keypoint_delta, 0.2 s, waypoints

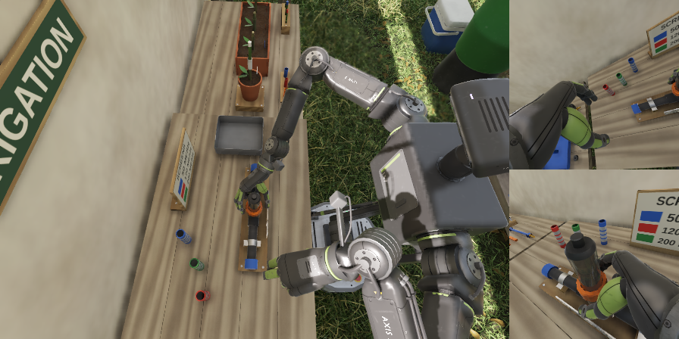R 8 879 281, 14 71 -69, -98 2 -19, 70, tips 15 4 124, 24 89 125, 7 89 125, -10 40 65, -22 39 60. L 86 619 59, 0 100 0, 98 0 18, 68, tips 15 -6 125, 24 -88 126, 7 -88 125, -10 -40 66, -22 -39 59. Base. Camera 983, 1 90 44, 100 -1 0

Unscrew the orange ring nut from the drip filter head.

R522499503448500472455499523t500499500i500500500m500500500r500500500l501501500 L500500501505500501496499499t500500500i500500500m500500500r500500500l500500500 B500500500
